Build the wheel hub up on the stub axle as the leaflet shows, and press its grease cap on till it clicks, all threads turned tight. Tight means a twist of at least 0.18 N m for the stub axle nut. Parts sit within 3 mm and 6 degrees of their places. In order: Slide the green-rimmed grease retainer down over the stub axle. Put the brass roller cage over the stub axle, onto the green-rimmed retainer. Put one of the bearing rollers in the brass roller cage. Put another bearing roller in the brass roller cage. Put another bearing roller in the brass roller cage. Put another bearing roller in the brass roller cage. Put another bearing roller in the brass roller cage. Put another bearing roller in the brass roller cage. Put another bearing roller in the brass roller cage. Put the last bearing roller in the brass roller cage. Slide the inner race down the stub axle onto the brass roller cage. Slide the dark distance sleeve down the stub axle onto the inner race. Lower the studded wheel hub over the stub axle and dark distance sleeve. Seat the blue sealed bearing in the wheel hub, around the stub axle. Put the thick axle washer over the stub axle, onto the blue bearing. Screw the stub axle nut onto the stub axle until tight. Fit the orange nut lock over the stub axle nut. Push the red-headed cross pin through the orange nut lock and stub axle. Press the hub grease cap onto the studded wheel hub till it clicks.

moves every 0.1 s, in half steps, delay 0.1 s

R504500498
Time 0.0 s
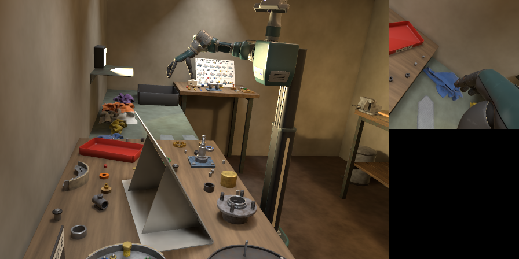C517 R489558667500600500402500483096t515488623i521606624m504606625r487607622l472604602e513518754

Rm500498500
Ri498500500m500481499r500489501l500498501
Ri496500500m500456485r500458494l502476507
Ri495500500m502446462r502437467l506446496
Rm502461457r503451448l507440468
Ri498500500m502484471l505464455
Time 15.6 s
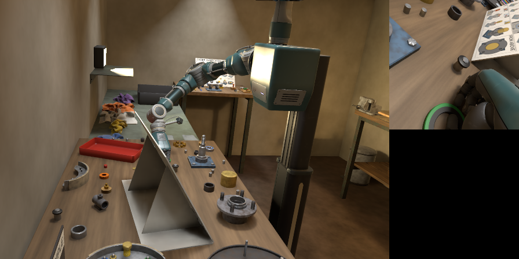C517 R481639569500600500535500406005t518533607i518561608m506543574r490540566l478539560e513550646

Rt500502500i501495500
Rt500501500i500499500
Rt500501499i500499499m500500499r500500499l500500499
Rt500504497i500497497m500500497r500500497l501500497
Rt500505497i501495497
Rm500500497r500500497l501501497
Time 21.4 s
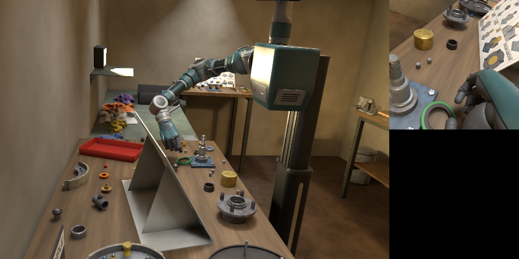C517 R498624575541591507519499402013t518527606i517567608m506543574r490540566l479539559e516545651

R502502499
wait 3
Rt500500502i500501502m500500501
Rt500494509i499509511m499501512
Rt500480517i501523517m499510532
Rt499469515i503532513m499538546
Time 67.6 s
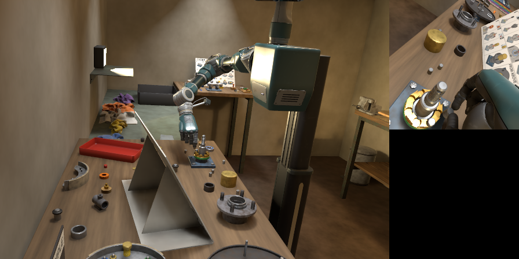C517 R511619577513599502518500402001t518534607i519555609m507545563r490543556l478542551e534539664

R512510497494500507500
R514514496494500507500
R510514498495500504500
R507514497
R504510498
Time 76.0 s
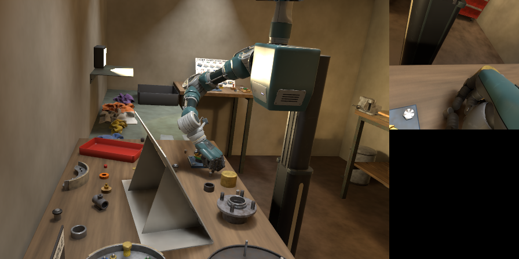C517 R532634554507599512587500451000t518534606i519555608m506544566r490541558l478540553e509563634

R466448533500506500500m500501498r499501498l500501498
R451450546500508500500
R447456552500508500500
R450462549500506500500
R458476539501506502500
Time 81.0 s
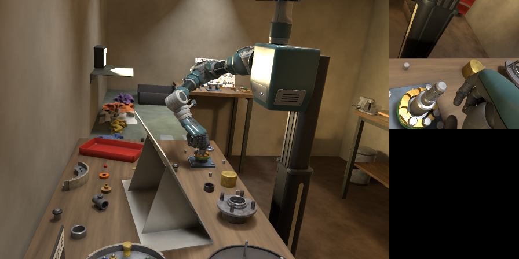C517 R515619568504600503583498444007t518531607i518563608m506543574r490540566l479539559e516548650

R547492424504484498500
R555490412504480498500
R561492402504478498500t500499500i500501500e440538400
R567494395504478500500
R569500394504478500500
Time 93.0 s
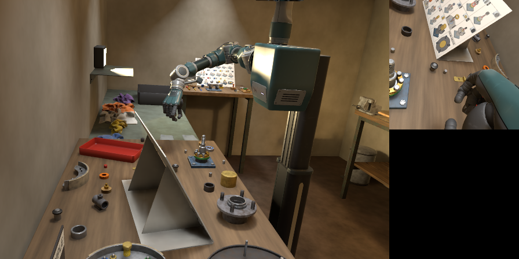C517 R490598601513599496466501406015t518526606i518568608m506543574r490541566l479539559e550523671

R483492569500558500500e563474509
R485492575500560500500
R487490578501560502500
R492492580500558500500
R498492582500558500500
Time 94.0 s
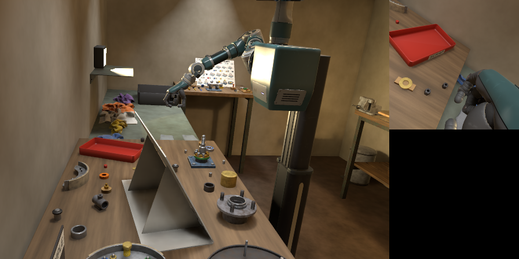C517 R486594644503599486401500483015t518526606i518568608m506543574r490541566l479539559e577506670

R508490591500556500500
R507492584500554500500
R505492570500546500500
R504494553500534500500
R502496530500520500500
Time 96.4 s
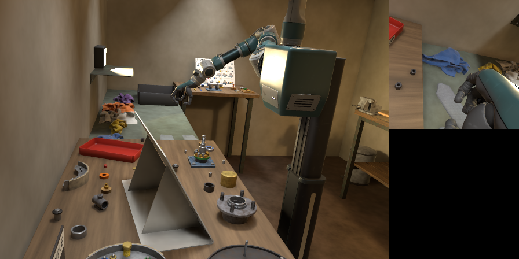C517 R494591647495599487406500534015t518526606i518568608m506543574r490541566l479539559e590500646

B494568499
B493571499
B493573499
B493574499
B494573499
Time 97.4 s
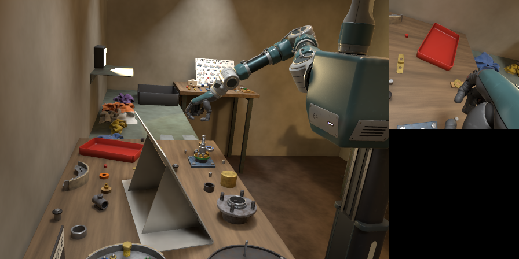C517 R514591578495599487406500534015t518526606i518568608m506543574r490541566l479539559e611501577

B496547499
B496539500
B497531500
B498522500
B499513499
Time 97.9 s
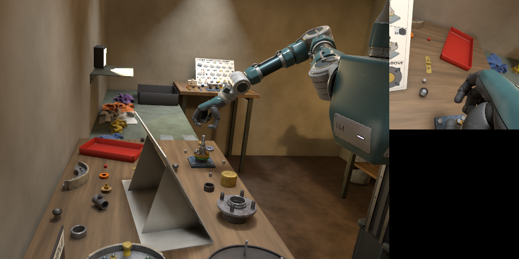C517 R521591556495599487406500534015t518526606i518568608m506543574r490541566l479539559e617501555

hold
hold
hold
hold
hold
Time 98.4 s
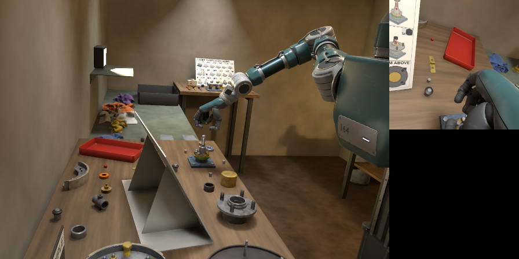C517 R522592554495599487406500535015t518526606i518568608m506543574r490541566l479539559e618501552

hold
hold
hold
hold
R500506496e496506502
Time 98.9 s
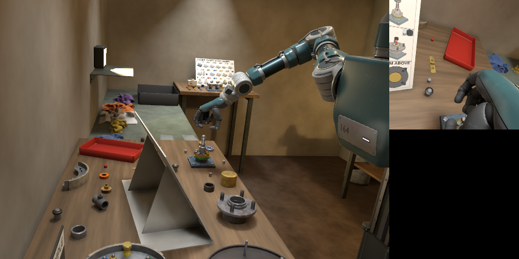C517 R522591553495599487406500535015t518526606i518568608m506543574r490541566l479539559e618501551

R500520496e496520502
R501536497e496536502
R501550497e495546502
R501548497e495544502
R500540496e496538500
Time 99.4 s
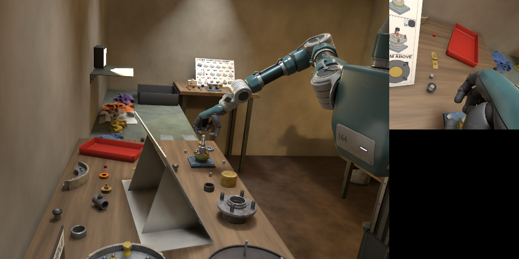C517 R522600553495599487406500535015t518526606i518568608m506543574r490541566l479539559e618507552

R500540496e496542500
R500538496e500544500
R501528497e502538499
hold
hold
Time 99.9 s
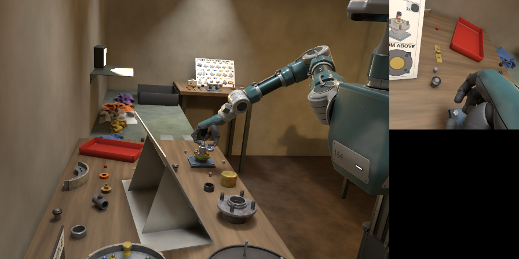C517 R522609553495599487406500535015t518526606i518568608m506543574r490541566l479539559e618517552

hold
hold
hold
R493498519500520500500
R486496542500540500500
R481494555500552500500
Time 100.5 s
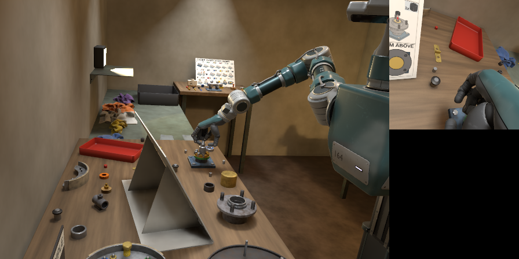C517 R521608554495599487408500539015t518526606i518568608m506543574r490541566l479539559e618518552

R480494557500554500500
R478494558500554500500
R478494558502554499500
R478496558502554499500
R480498557500554500500
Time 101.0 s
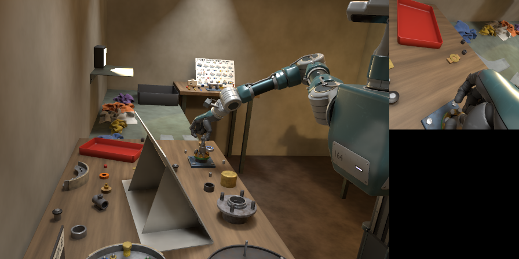C517 R516607570489599491436500576015t518526606i518568608m506543574r490541566l479539559e614525554

R480502557500554500500
R479508556502554499500
R479520556502554499500
R480532557500554500500
R480546557500554500500
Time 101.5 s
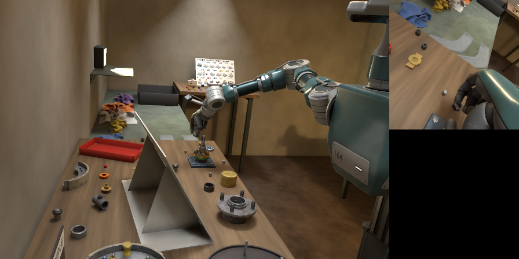C517 R510609585486599497479500598015t518526606i518568608m506543574r490541566l479539559e601531556

R480556557502554499500
R480560553502550499500
R484556547500544500500
R489550534500532500500
R496542520502520499500
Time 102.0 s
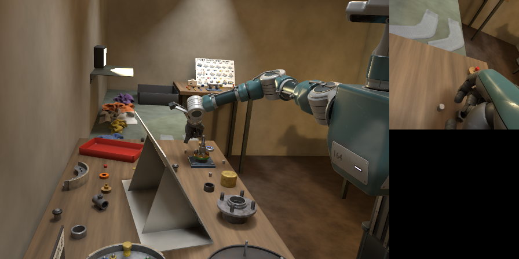C517 R505623600487599503523500597015t518526606i518568608m506543574r490541566l479539559e581542554

R500524509502510499500
hold
hold
hold
hold
hold
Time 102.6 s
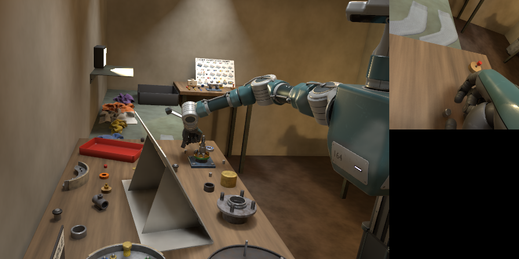C517 R504629603487599505533500594015t518526606i518568608m506543574r490541566l479539559e575547552

R502496499
R504496500
hold
R504498498
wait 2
R505508502
R507518506
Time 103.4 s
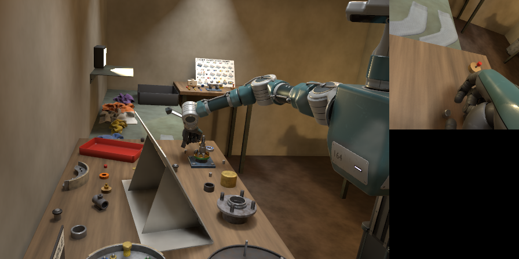C517 R504629604487599505533500595015t518526606i518568608m506543574r490541566l479539559e575547552

R507524506
R506522504
R504518500
R504514498
R502508499
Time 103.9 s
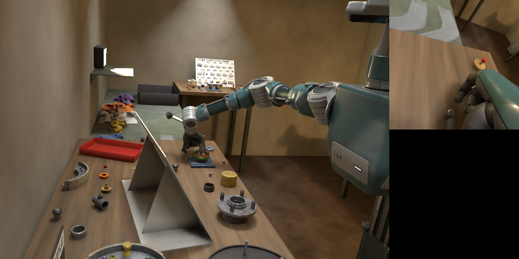C517 R505634605487599504533500595015t518526606i518568608m506543574r490541566l479539559e573549551

R502502499
hold
Rt500502500i500497500
Rt500505500i500495500
Ri500495500
Ri501494500
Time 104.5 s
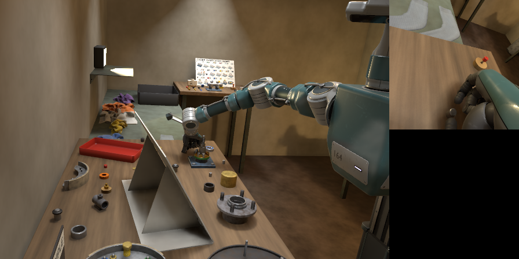C517 R505635605487599505533500595011t518528606i518565608m506543574r490541566l479539559e573549550

Rt500502500i501494500
Rt500502500i501494500
Rt500503500i501494500
Rt500503500i501494500
Rt500499500i500499499
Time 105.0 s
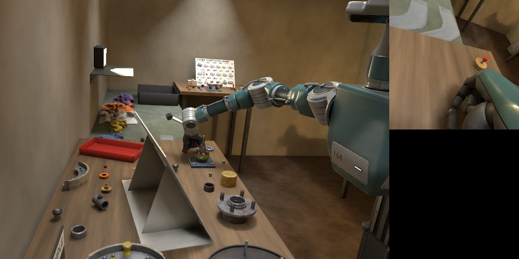C517 R505635605487599505533500595002t518533607i519556609m506543574r490541566l479539559e573549550

Rt500502498i500497497m500500499
Rt500504498m500500497r500500497l500500498
Ri500496498
Rt500504498i501495498m500500497r500500497l500500497
Ri501494497m500500497r500500497
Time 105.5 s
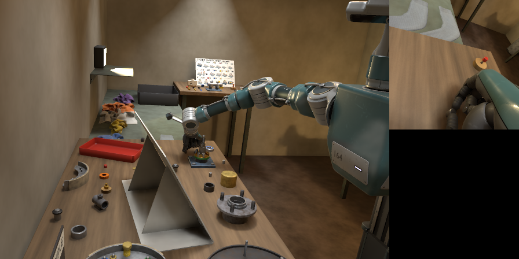C517 R505635605487599505533500595001t518534606i519556608m507544572r490541563l478540557e573549550

Rt500505498i501493497m500500497l501501498
R503498497t500505497i501493496m500500497r500500497l501501498
R503482497
R505462498m500500497r500501497l500501498
R518438496501502502500
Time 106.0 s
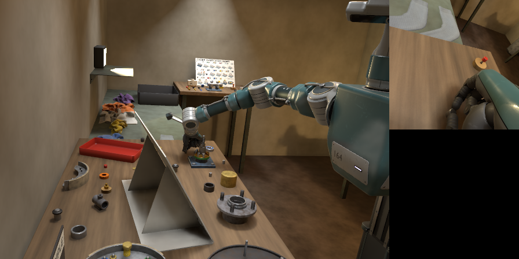C517 R505634605488599505533500595001t518534607i519556608m507544567r490541559l479540554e573549551

R536422492501504502500m500500497r500501498l500501498
R565414488502508499500
R589416484502510499500e590450519
R603434466502508499500m500501499r500501499l500500499e598452513
R606456448498508501500
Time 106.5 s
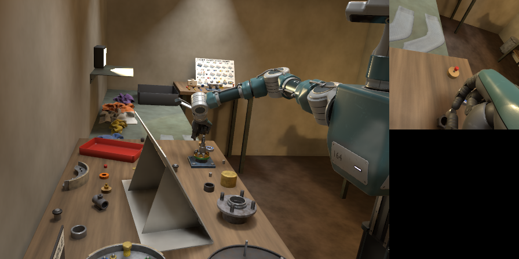C517 R516616603487599507537498593001t518534607i519556608m507544564r490542557l478542552e589538555

R584486418496510500500
R554514397496516500500
R519526391497520499500
R498526404499522498500
R491530427499518498500
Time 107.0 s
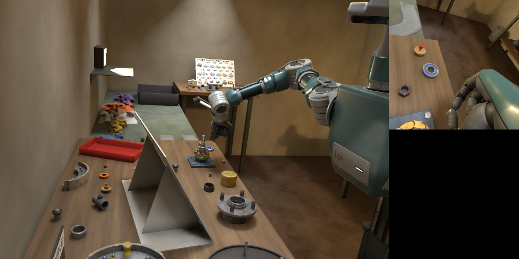C517 R534613584487599507548500588001t518534607i519556608m507545563r490543556l478542551e604530556

R494534452497512499500
R497524475497506499500
R500510491
hold
hold
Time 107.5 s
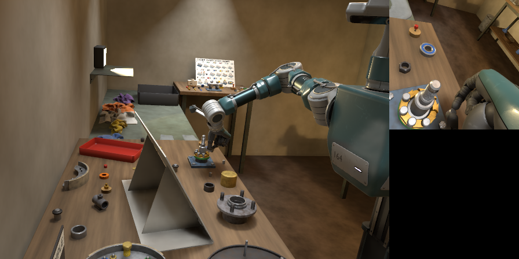C517 R532619573488599508556500583001t518534607i519556608m507545563r490543556l478542551e597534556

R495502502
R485506507
R480510509499500503500
R484512507
R491512504
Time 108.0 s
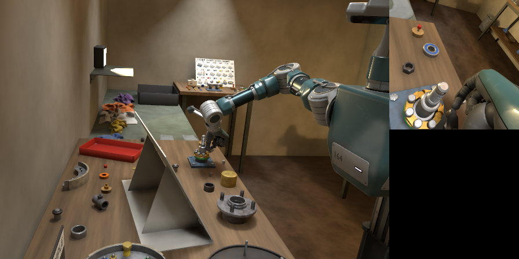C517 R530620574488599507556501583001t518534607i519556608m507545563r490543556l478542551e595535556

R496510502
R500506500
hold
hold
hold
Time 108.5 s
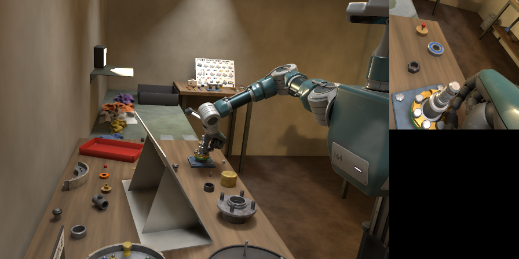C517 R528623575488599507556501583001t518534607i519556608m507545563r490543556l478542551e593536556

hold
R501500497
R501502497
R501506497
hold
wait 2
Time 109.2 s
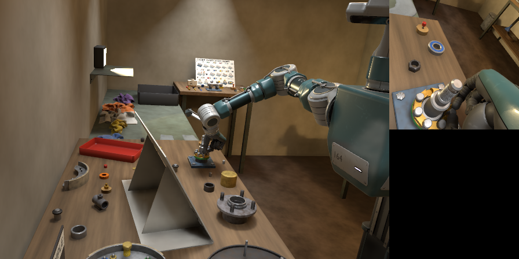C517 R528624575488599507556501583001t518534607i519556608m507545563r490543556l478542551e593536556

R501500497
R501504497t500504498i501495497
Rt500501499i500498499
Rt500499500i500501500
Rt500498500i500502500
Rt500497500i500503500
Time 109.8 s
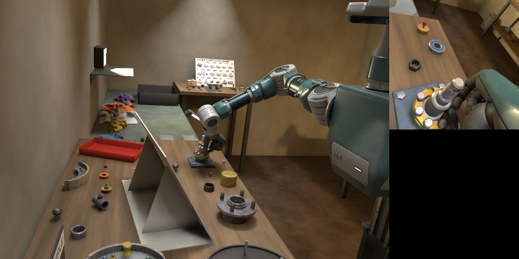C517 R528624575487599507556501583002t518533606i519556608m507545563r490543556l478542551e592536556

Rt500496500i499507500m500499504r500498502l500499501
Rt500499500m500500506r500499504l501498505
Rm500500506l500499504
R504496498m500500506r500499506l500499503
R505486498m500499505l500500502
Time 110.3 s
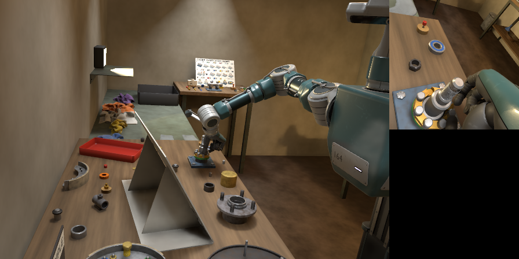C517 R528624575487599507556501583008t518531606i518563608m507544569r490541560l478540555e592536556

R508474494r500499505
R513468490r500500502l501500502
R517472488m499500501r500500501
R512482492l500500502
hold
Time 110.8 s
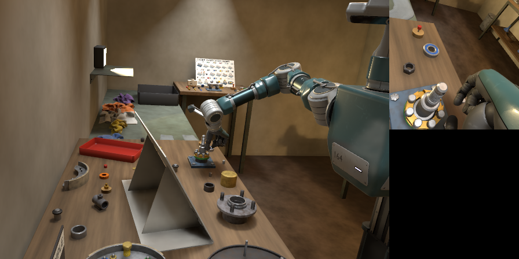C517 R530619573487599507556501583008t518531606i518563608m506543574r490540566l479540558e596534556

hold
hold
Rl501499501
R506500499t500497500i500502499
R526510508502490499500t500496500i500504499
R547520521502480499500e539482500
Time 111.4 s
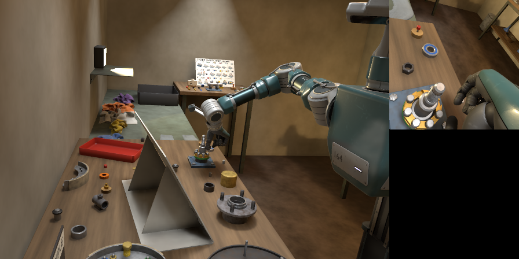C517 R531619574487599507555501583010t518529606i518565608m506543574r490540566l479539560e597534556

R564528530500472500500e554474498
R568530533500470500500e555470495
R555532525500474500500
R538532516502482499500
R518520505
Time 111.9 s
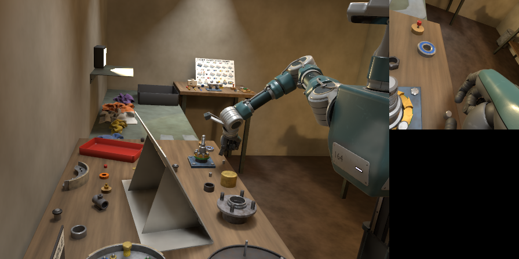C517 R545626581487599504535500594013t518527606i518567607m506543574r490540566l479539560e608528555

R504508500500498500500
R499500498
hold
hold
R503510501
R502522504
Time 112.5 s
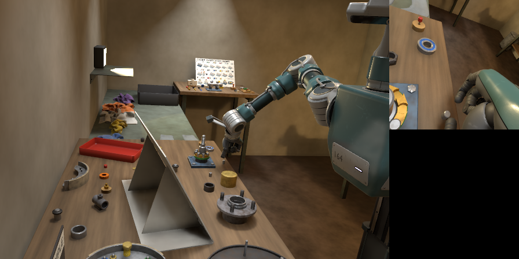C517 R547628582487599504533500594013t518527606i518567607m506543574r490540566l479539560e608527555

R502526504
R503524501
R502518499
R501514497
R501508497
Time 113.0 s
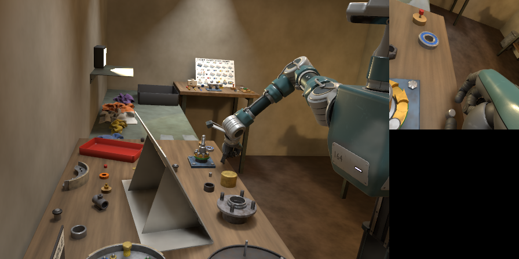C517 R547634583487599504533500594013t518527606i518567607m506543574r490540566l479539560e605529555

hold
hold
Rt500503500i500498500
Rt500505500i500495500
hold
Ri500495500
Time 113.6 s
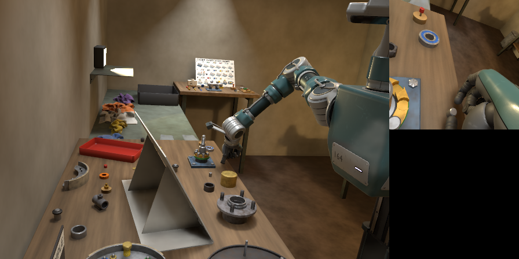C517 R547635583487599504533500594008t518530606i518564608m506543574r490540566l479539560e604529555

Ri501495500
Rt500501500i501495500
Rt500502500i501495500
Rt500503500i500495500
Rt500503500i500495500
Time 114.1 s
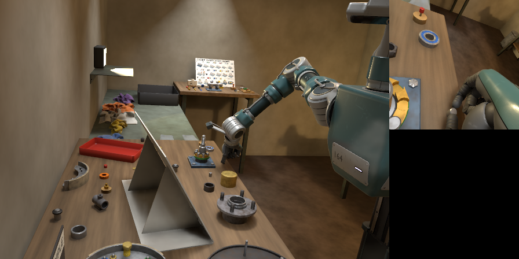C517 R547635583487599504533500594002t518533607i519558608m506543574r490540566l479539560e604529555

Rt500499499i500499499
Rt500502498i500497498m500500499r500500499l500500499
Rm500500497r500500497l500500498
Rt501504498i501497498l500500497
Ri501496498m500500497r500500497
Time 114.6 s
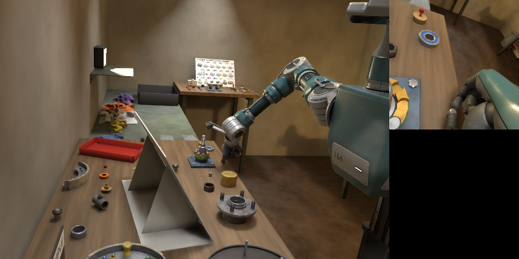C517 R547635583487599504533500594001t517534606i519556608m506543572r490540564l479539558e604529555

Rt500505498i501495497m500500497r500500497l501501497
Ri501494497m500500497r500500497
Rt500506498i501493497m501500497r500500497l501501498
R501498497m501500497r500501497l500500498
R499486498t500505498i501494497m500500497l500500498
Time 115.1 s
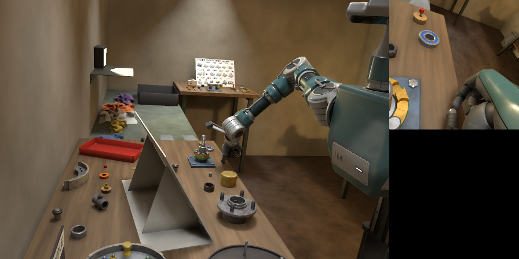C517 R547635583487599504533500594001t518534606i519556608m507543567r491540559l479540554e604529555

R499472498500498500500m500500497l500501498
R490456498500490500500t501503498i501497498m500501498r499501499
R480446496500480500500m500501500r499502500l500501500
R467448495500468500500m500501502l500500501
R456456496502456499500t500503499r500500501
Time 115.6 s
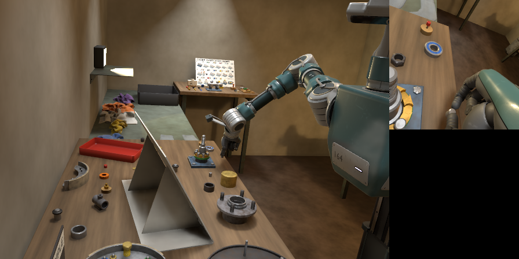C517 R544626582487599503524500597001t518534606i519556608m507544564r490542557l479541552e609526555

R450462496501452502500
R450466496501454502500
R461480496501462502500
R472494495500470500500
R484500498500484500500
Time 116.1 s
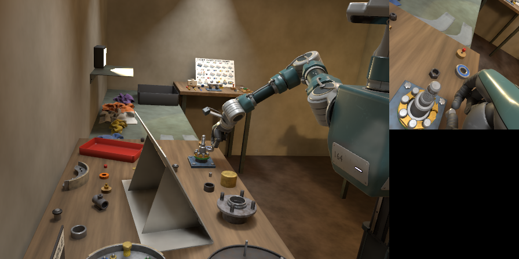C517 R533619581486599498486500599001t518534607i519556608m507545566r490541558l478541553e612523554

R495500498
R501500497501500502500
hold
hold
R491504495497500499500
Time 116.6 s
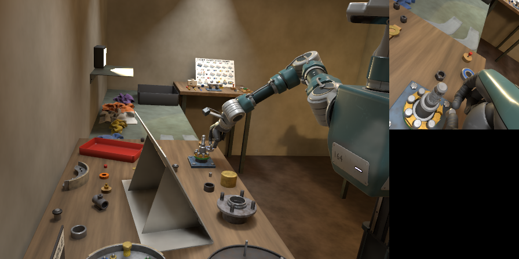C517 R531619581486599498481500598001t518534607i519556608m507545566r490541558l478541553e611523554

R486512493495500498500
R486516493495500498500
R493514494
R498508496
hold
